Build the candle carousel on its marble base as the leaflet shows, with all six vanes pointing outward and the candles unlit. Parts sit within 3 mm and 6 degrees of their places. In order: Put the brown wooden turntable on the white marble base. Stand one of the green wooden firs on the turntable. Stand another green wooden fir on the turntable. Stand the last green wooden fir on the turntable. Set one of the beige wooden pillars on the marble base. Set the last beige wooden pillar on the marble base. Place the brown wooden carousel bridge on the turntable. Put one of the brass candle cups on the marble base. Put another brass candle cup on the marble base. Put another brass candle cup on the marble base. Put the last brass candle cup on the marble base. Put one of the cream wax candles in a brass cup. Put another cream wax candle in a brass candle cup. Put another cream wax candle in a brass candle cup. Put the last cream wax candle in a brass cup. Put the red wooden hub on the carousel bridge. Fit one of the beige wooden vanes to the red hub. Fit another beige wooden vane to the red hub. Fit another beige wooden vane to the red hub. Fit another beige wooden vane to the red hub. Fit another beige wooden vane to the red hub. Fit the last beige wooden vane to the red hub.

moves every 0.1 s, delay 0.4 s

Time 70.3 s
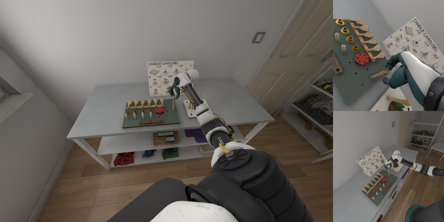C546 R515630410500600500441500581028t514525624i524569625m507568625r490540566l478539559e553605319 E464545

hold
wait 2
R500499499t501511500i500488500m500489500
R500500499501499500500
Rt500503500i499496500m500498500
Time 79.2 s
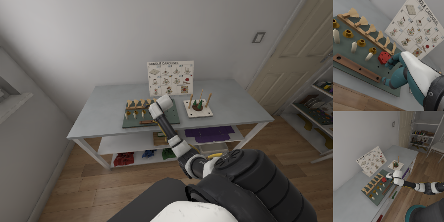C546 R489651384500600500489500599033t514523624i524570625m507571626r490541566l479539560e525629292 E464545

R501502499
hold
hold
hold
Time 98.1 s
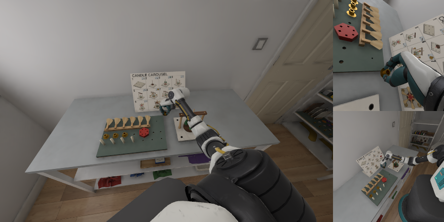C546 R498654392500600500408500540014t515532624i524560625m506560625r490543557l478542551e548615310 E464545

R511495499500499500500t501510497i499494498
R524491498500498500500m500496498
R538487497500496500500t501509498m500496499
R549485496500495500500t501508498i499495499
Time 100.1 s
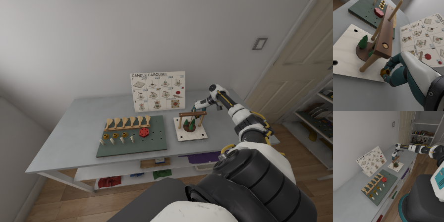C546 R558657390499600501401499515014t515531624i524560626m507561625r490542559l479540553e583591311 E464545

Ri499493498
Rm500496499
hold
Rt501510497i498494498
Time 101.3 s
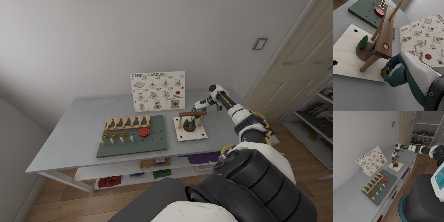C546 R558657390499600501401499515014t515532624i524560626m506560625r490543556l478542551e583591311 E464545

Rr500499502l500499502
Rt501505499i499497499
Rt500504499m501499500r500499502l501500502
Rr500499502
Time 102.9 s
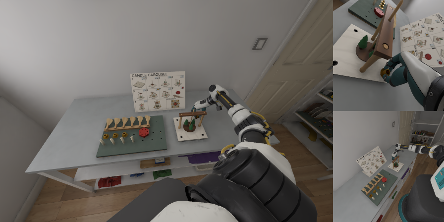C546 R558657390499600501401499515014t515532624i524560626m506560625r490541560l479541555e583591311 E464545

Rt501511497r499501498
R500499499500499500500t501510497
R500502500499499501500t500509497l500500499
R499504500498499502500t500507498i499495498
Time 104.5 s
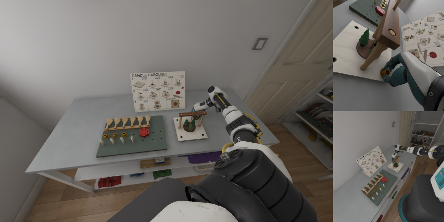C546 R558663390498600499401498513014t515531624i524560626m506560625r490542557l478541552e576595314 E464545

Rt500503499i499498499m500499500
R499497498t500501500i499500500m500499500l500500499
Rt500498500i500502500m500502500r500500499
R500497499t500496500i500504500m500504500
R500493499t500492500i500510500m500508500r500499501l500500501
R499485498t500495500i500508500r500498503l500499504
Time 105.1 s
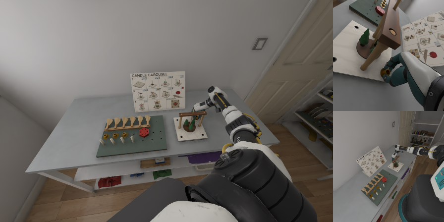C546 R558663391498600499401498513015t515531624i524560626m506561625r490542560l479541554e576595314 E464545

R495476497i500505500r500498504
R485469495500498500500l501499504
R472467491500495500500i500499500r500500502
R457468488500491500500r500500502
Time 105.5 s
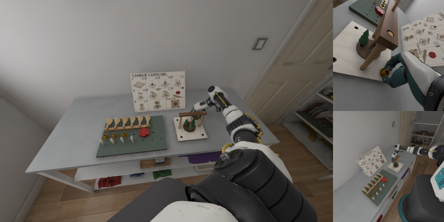C546 R558661391498600499401498513027t515525625i524567626m506566625r490541560l478540554e576595314 E464545

R445474486500488500500r500500502l500500501
R439484485500487500500
R437493484500488499500
R437498484500489500500
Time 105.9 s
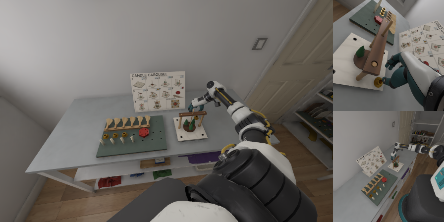C546 R549649388498600499400498508030t515524624i524570626m506569625r490540564l479539558e583590312 E464545

R438500483500489500500
R439500482500489500500
R437499481501490500500
R438497480501490500500
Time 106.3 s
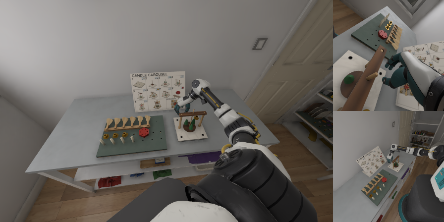C546 R523644382499600499401499490030t515524624i524569626m506569625r490540565l478539559e575598313 E464545

R440496479500490500500
R440496477500491500500
R440496477500491500500
R440494476501491500500
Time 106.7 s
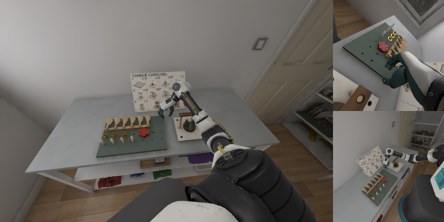C546 R497644375499600499403499474030t515524624i524569626m506569625r490540565l478539559e554611314 E464545

R440496476501491500500
R440500476500491500500
R441505477500490500500
R443513478501489500500
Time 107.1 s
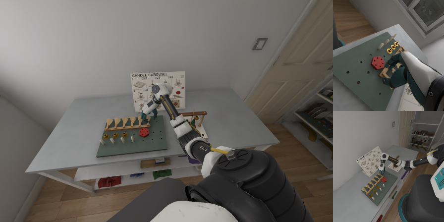C546 R471643365500600499408499460030t515524624i524569626m506569625r490540565l478539559e528617311 E464545

R451521481501490500500
R464526486501493500500
R478523492501496500500
R491514496
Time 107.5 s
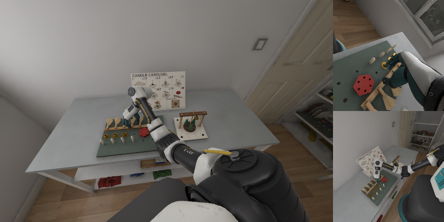C546 R445645356500600499415500448030t515524624i524569626m506569625r490540565l478539559e503615305 E464545

R498506498
R500503499500500501500
hold
hold
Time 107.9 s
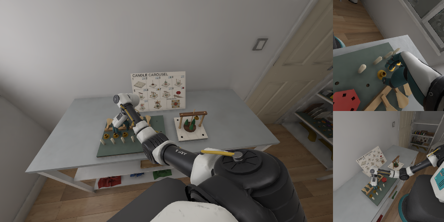C546 R432655351501600500420501440030t515524624i524569626m506569625r490540565l478539559e490610301 E464545

hold
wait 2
R501499499
hold
hold
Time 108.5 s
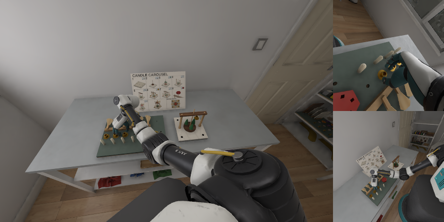C546 R432657351500600500420500439030t515524624i524569626m506569625r490540565l478539559e490609301 E464545

hold
R501504499
R502509499
R502510499
R500508499
R500504498
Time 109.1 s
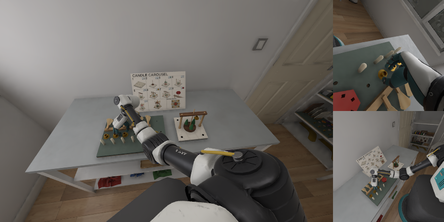C546 R432657351500600500420500440030t515524624i524569626m506569625r490540565l478539559e490610301 E464545

hold
hold
hold
R499500499t500505500i500494500m500495500
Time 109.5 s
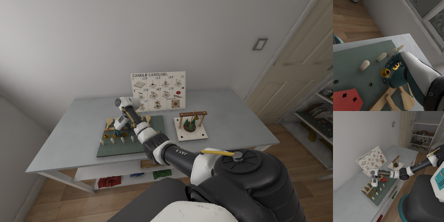C546 R432662351500600500420500440030t515524624i524569626m506569625r490540565l478539559e491610302 E464545

hold
R499500499t500505500i500493500m500495500
Rt500505500m500495500
Rt500504500
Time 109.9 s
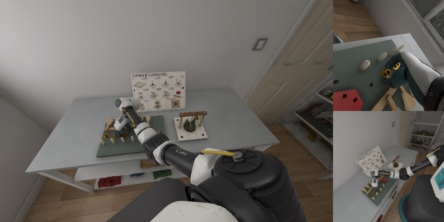C546 R433662351500600500420500440030t515524624i524569626m506569625r490540565l478539559e491610302 E464545

R500496499t500502499i500497499m500498499
R500487499t501507498i499495498m500496498r500501499l501500499
R501477499t501511496i499493498m500494497r500500497l501501497
R508471501501502500500t501512496
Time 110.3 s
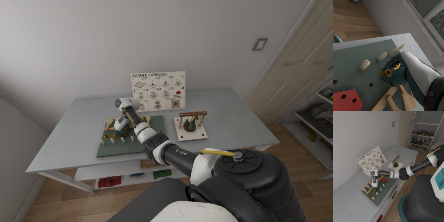C546 R432663351500600500420500440017t515530625i524561626m506563626r490540565l478539559e491610302 E464545

R517469504500504500500t501510497r500500497
R530470510500506500500t501511497m500493497r500500497l500500498
R542472515500508500500l500500498
R551479519499509499500t500511497i499495498r500500497l500501498
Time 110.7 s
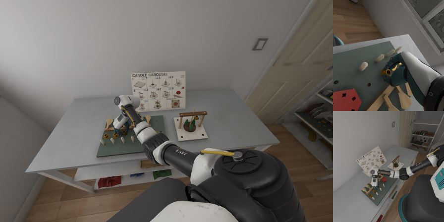C546 R433657351500600500420500440013t515532624i524559625m506562625r490540564l479540557e491610301 E464545

R554487521499509499500m499494497r500501497l501501498
R555492521500509500500
R555494520500507500500t501510497i499496499m499495498r500501498l500501498
R556495521500506500500r500501498l500500498
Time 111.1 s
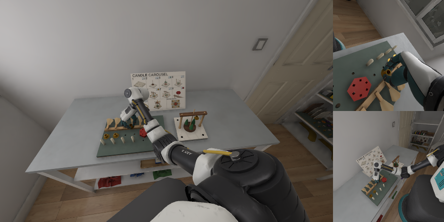C546 R447645357500600501414500448013t516532624i524558625m507562625r490540560l479540555e500614304 E464545

R555496521500505500500t501511497m500494498l500500498
R556498520r500501499l500500499
R556499520500501500500
R556502520t500509497r499502499
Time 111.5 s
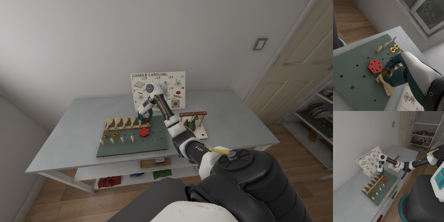C546 R471642366500600500409500459013t515532624i524558625m506562625r490541558l479542552e521617310 E464545

R555505520
R553513519t500506498i499497499m500495498
R548520517t500505499i500498499m500497499
R536524513
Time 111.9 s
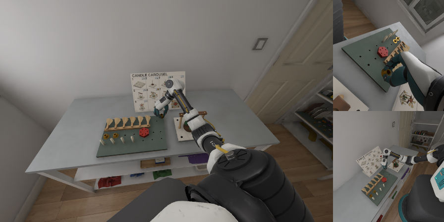C546 R495642376500600500407500462013t515533624i524558625m506562625r490542556l478541551e543612316 E464545

R524524508t500508498i500497499m500495498
R510517503t500510497i499496499
R503509499t500511497m500494498
R500503498t500508498i499497499m500495498
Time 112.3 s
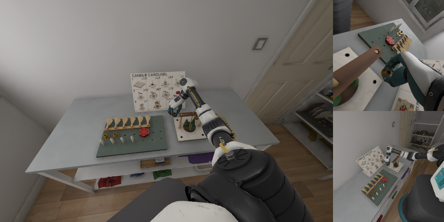C546 R517649384500600500407500462014t515532624i524558625m506562625r490543556l478542551e554605319 E464545

R500500498t500506498i499498499m500496498
Rt500505499
R499498499i500498499
Rt501507498
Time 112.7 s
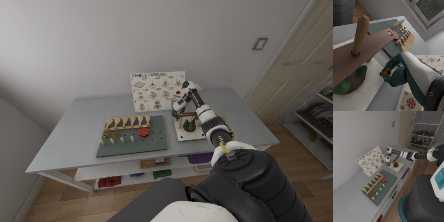C546 R522656386500600500407500462013t515532624i524558625m506562625r490543556l478542551e553604320 E464545

hold
Rt501509498i499497500m500495499
Rt500508498i499496499
hold
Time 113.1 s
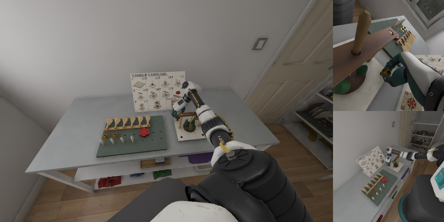C546 R521657386500600500407500462014t515531624i524558625m506562625r490543556l478542551e552604320 E464545

hold
R500497498t500506498i500498499
Rt500505499m500495498r500500501
R500498498m500496498
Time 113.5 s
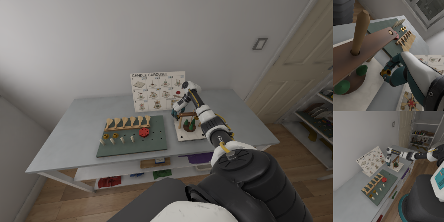C546 R521657386500600500407500462013t515532624i524558625m506562626r490543556l478542551e552604320 E464545

Rr500499501l501500501
Ri499499500
hold
hold
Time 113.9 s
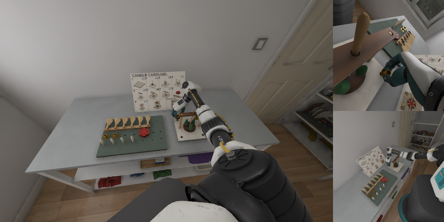C546 R521657386500600500407500462014t515531624i524558625m506562626r490543556l478542551e552604320 E464545

hold
R499499496t501505499r500500501l500499501
R499500494501501500500
R500502495
